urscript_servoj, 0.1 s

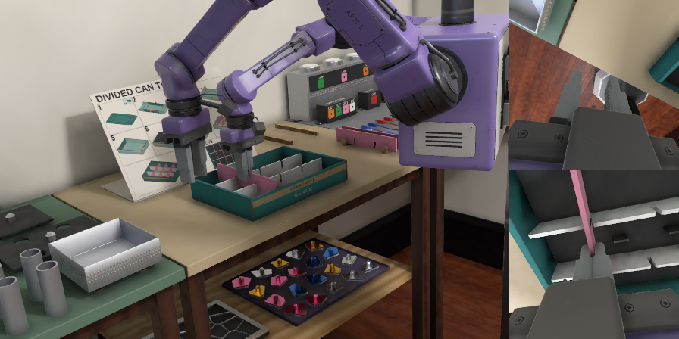R joints 104 1 62 71 -42 -83 107, 531 39 864, 0 0 -100, -38 -93 0, 4. L joints 154 20 4 103 -8 -62 23, 499 304 963, 0 0 -100, -7 -100 0, 32. Torso joints 704. Base. Camera -130 1225 1335, 45 -84 -32, -89 -44 -9
servoj([1.8166, 0.0249, 1.0797, 1.2338, -0.7410, -1.4425, 1.8737]) # right
rq_move(244) # right
servoj([2.6808, 0.3500, 0.0743, 1.7977, -0.1417, -1.0862, 0.4049]) # left
rq_move(169) # left
set_torso([0.704])
set_base([0.000, 0.000, 0.0000])

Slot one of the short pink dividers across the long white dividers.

servoj([1.7775, 0.0219, 1.0813, 1.2235, -0.7818, -1.4242, 1.8736]) # right
rq_move(238) # right
servoj([2.6783, 0.3504, 0.0738, 1.7986, -0.1438, -1.0821, 0.4039]) # left
set_torso([0.706])
set_base([0.000, 0.000, 0.0004])
